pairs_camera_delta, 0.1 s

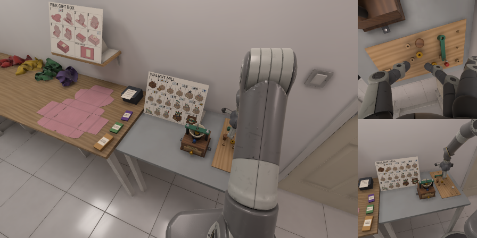R 319 79 970, 6 62 78, 64 -62 45, 35, tips 0 -30 176, 30 122 159, 0 28 178, -30 125 157. Base. Camera 900, 0 -67 -74

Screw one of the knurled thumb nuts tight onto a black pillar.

position x=+14 y=+2 z=-4 rotation rx=+0.0 ry=-11.4 rz=-12.6 grip=+1 thumb thumb_x=+0 thumb_y=+0 thumb_z=+0 index index_x=+0 index_y=+4 index_z=-4 middle middle_x=+0 middle_y=+0 middle_z=+0 ring ring_x=+0 ring_y=+0 ring_z=+0 | base forward=+0 left=+0 turn_left=+0.0
